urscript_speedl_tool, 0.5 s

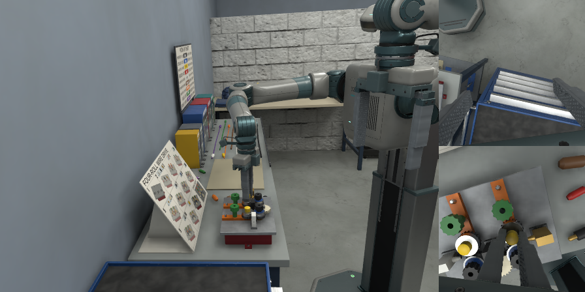R 74 557 1054, 0 100 0, 49 0 87, 19. L 315 235 602, 0 100 0, 31 0 -95, 128. Base. Camera 684, -2 33 94, 100 5 0

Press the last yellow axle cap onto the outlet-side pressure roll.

speedl(in_tool([0.000, 0.001, 0.024, 0.00, 0.00, 0.00]), a=5) # right
rq_move(255) # right
speedl(in_tool([0.000, 0.000, 0.000, 0.00, 0.00, 0.00]), a=5) # left
rq_move(0) # left
set_base([0.000, 0.000, 0.000])
